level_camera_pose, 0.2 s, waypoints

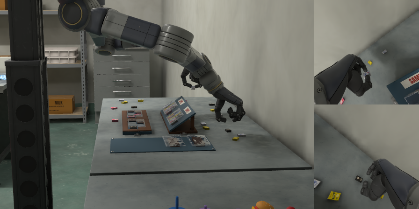R 253 374 1574, 0 100 0, 99 0 12, 10, tips 17 29 106, 18 65 108, 6 44 75, -10 40 66, -21 39 60. L 152 309 1933, -5 100 -5, -100 -5 -6, 4, tips 18 -33 106, 19 -59 108, 6 -45 64, -10 -41 58, -22 -41 52. Base. Camera 407, 0 19 98, 100 0 0
R563594643500600500599500512010t500500500i500500500m500500500r500500500l500500500 L538577733495600495400495494004t500500500i500500500m500500500r500500500l500500500 B500500500

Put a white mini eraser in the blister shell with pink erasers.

Rt500500499 L524576725485599495405487530000t500498498i501504498r500501501
